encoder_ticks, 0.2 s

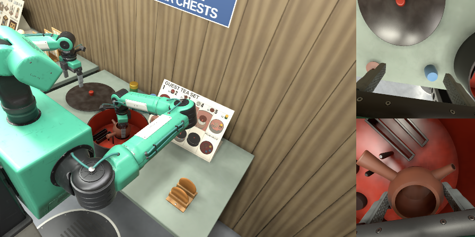R joints 93 5 -109 96 -89 70 127, 491 88 50, 0 0 -100, 59 81 0, 97. L joints 101 78 -90 123 98 -98 46, 447 391 230, 0 0 -100, 0 -100 0, 110. Torso joints 629. Base. Camera -119 -559 929, 67 35 -66, 57 -81 15
3104,2101,804,3138,1032,2850,3493,97,3198,2933,1022,3446,3159,938,2567,110,629,0,0,2048

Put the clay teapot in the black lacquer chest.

3105,2101,804,3138,1033,2849,3493,86,3201,2932,1024,3445,3163,934,2567,110,626,0,0,2048
